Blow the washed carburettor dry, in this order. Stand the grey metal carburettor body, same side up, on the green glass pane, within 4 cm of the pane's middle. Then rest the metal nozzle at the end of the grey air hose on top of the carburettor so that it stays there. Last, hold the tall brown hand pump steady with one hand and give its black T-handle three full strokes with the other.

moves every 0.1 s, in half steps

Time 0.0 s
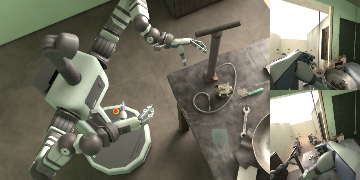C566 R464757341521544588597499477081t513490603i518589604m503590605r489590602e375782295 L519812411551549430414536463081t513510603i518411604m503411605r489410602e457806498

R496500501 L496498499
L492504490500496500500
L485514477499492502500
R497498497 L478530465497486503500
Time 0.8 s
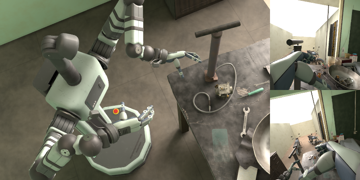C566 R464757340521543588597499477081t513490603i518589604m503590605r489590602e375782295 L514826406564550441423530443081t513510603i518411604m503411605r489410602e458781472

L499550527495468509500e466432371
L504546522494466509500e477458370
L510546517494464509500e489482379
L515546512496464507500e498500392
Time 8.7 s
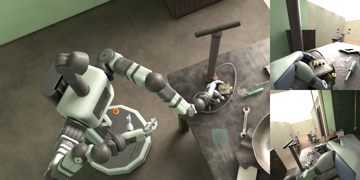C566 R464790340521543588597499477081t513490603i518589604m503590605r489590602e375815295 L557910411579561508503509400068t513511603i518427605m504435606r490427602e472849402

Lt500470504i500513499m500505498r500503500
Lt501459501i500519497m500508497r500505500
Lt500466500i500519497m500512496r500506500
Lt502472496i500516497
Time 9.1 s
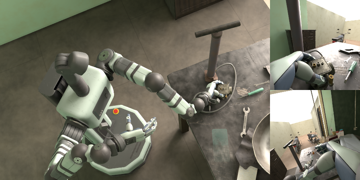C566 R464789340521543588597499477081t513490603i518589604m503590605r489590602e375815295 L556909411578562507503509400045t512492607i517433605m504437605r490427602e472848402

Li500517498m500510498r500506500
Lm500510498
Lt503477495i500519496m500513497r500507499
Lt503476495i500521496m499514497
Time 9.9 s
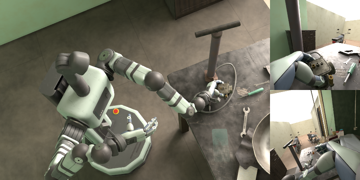C566 R465790340521543588597499477081t513490603i518589604m503590605r489590602e375815295 L557905411578562507502509400038t512490605i516437605m504442605r489430602e471846403

L495422480499514498500t503472494i501518496m500509497
L495434465498526499500
L496456453498534499500t503471494
L494472447500536500500
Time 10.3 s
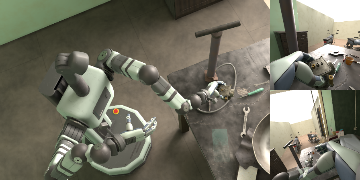C566 R464789340521543588597499477081t513490603i518589604m503590605r489590602e375815295 L556893402579561491482508402038t512490604i517438605m504442605r489430602e466833405

L495478443500538500500
L492482436498538499500
L489486435498538499500
L486492428498538499500
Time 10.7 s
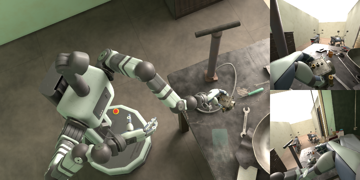C566 R464790340521543588597499477081t513490603i518589604m503590605r489590602e375815295 L555890387573561469455509411038t512490604i517438605m504442605r489430602e463826406

L485498426498538499500
L483504417498538499500
L482510414498536499500m499510496r500506499
L479514407500538500500e507516489
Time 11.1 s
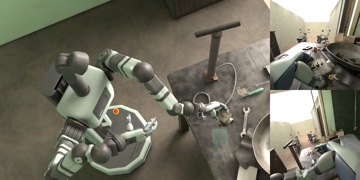C566 R464790340521543588597499477081t513490603i518589604m503590605r489590602e375815295 L551892367561561450432509427038t512490604i517438605m504442605r489430602e461825405

L478518405500538500500e511520490
L478522411498534499500
L478526420498530499500
L485532442498522499500e515536490
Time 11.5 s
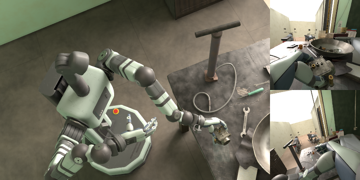C566 R464790340521543588597499477081t513490603i518589604m503590605r489590602e375815295 L547898347548561437417509446038t512490604i516438605m504443605r489430602e462830402

L490536466498514499500e523538498
L495538488e521534499
L498532499500502500500
L499518504
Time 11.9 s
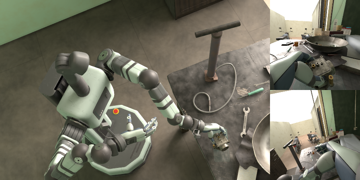C566 R464790340521544588597499477081t513490603i518589604m503590605r489590602e375815295 L546906344545561435414509449038t512490604i516438605m504443605r489430602e466837401

L497504503
hold
hold
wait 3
L497494503
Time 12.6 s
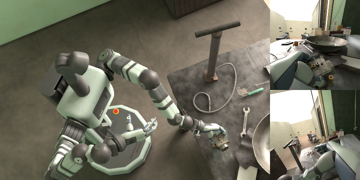C566 R464790340521543588597499477081t513490603i518589604m503590605r489590602e375815295 L546906344545561435414509449038t512490604i516438605m504443605r489430602e466837401

hold
hold
hold
L499498504503500503500
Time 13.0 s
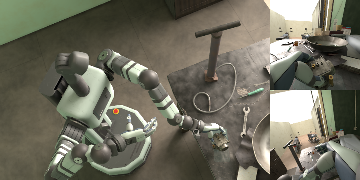C566 R464790340521543588597499477081t513490603i518589604m503590605r489590602e375815295 L546906344545562435414509449038t512490604i516438605m504443605r489430602e466837401

L501502504512502507500
L501504502518502511500m500511495
L502504501520500511500e503514495
L502506501520500511500
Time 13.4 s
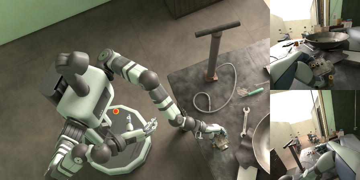C566 R464790340521543588597499477081t513490603i518589604m503590605r489590602e375815295 L546908344539573444413508451037t512490604i516438605m504443605r489430602e466838400

L501506502
L499506504504500501500
L497508505
L497510503
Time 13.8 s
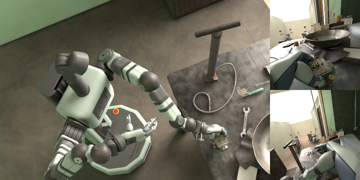C566 R464790340521543588597499477081t513490603i518589604m503590605r489590602e375815295 L547909344538575446413509451037t512490604i517438605m504443605r489430602e466840399

L499496504
hold
hold
hold
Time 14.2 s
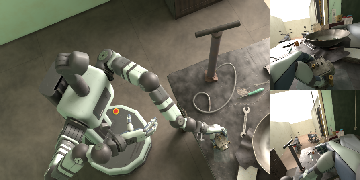C566 R464790340521543588597499477081t513490603i518589604m503590605r489590602e375815295 L547909344538576447413509451037t512490604i517438605m504443605r489430602e466840399

hold
hold
L497498503t501482498i501511498m500507497r500504500
Lt500497500i500502500m500501500r500501500
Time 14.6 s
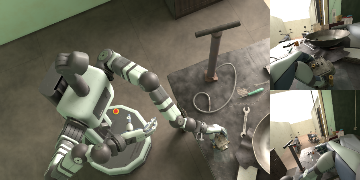C566 R464790340521543588597499477081t513490603i518589604m503590605r489590602e375815295 L547909344538576446413509451038t512490604i517438605m504443605r489430602e466840399

Lt500501500i500499500m500499500r500499500
hold
Lt501500500i500499500m500499499r500499500
Lt501501500i500499500r500499500
Lt501504500i500496500m500496500r500495500
Lt501508500i501491500m499488500r500493500
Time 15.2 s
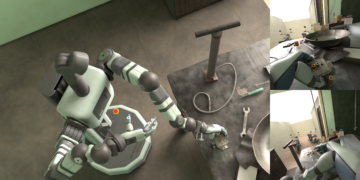C566 R464790340521543588597499477081t513490603i518589604m503590605r489590602e375815295 L547909344538576446413508451043t511493604i516434605m504440605r489428602e466839399

Lt502512500i502486500m499482500r500490500
Lt502515499i501487500m499480499r500489500
Lt502516497i501490500m500485500
Li500491500m500489500r500492500
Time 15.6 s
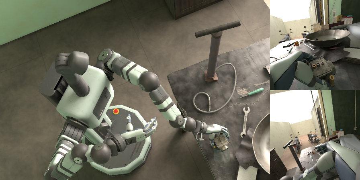C566 R464790340521543588597499477081t513490603i518589604m503590605r489590602e375815295 L547909344538576446413508451077t513509603i518419605m503419605r489415602e466839400

Lt500503499i500492499m500491500
Lt499498501i500494499
Lm500497500
hold
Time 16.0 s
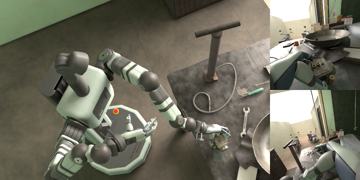C566 R464790340521543588597499477081t513490603i518589604m503590605r489590602e375815295 L547909344538575446413508451081t513512603i518411604m503410605r489410602e466839399

hold
hold
L497492505
L493480512
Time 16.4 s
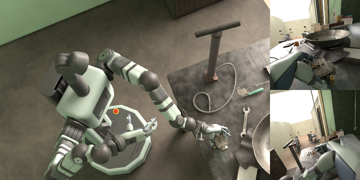C566 R464790340521543588597499477081t513490603i518589604m503590605r489590602e375815295 L546908345538576446413508451081t513511603i518410604m503410605r489410602e466839400

L489464520
L485452525
L484444527
L485438525
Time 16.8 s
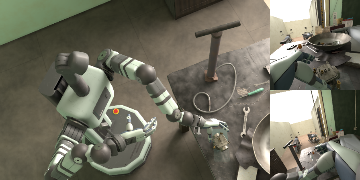C566 R464790340521543588597499477081t513490603i518589604m503590605r489590602e375815295 L543898349538575446413509451081t513511603i518410604m503410605r489410602e464829404

L488440522
L491452518
L493470512
L496486507
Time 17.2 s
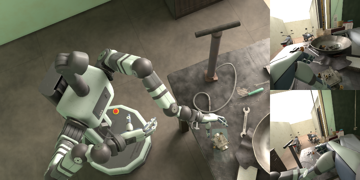C566 R464790340521543588597499477081t513490603i518589604m503590605r489590602e375815295 L542889352538576447413509451081t513511603i518410604m503410605r489410602e461822408

hold
hold
hold
Li499500500m500511500r500504501
Li497500500m500533493r500523499
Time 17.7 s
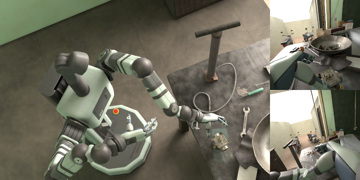C566 R464790340521543588597499477081t513490603i518589604m503590605r489590602e375815295 L542889352538576447413509451081t512511603i517410604m503416605r489413603e460821409

Li496500500m501548473r502550481
Li496500500m502541461r502550460
Lm502522465r500532456
hold
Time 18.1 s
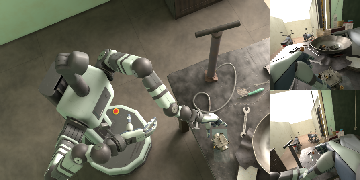C566 R464790340521543588597499477081t513490603i518589604m503590605r489590602e375815295 L542889352538576447413509451061t512510603i513412604m505463566r491467563e460821409

Lm500501493r501501488
Lr501500496
L499500510500502500500t500498501i500503501
L498506524503508503500t500494501i500506501
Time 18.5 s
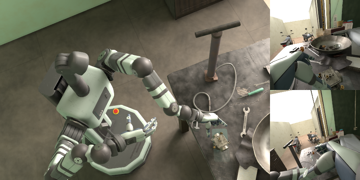C566 R464790340521543588597499477081t513490603i518589604m503590605r489590602e375815295 L542890353537576446413509452059t513510603i513414605m505463563r492467556e461821409

L499512543509514505500t500492500i500509497
L497520564515518506500t500489496i500510492
L496526578517522507500t500490493i500508489
L496530584518526509500i500507488
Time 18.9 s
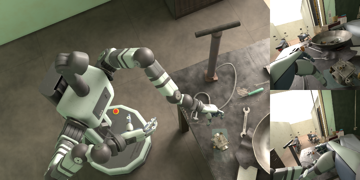C566 R464790340521543588597499477081t513490603i518589604m503590605r489590602e375815295 L541895367526583451406509466036t515493603i513427597m505463563r492467556e463817419

L499530582518526509500t501500495i500508493
L498532584520526510500i501510496
L496532584520526510500t497506491i501509499
L496530584520526510500t499502488i501505499
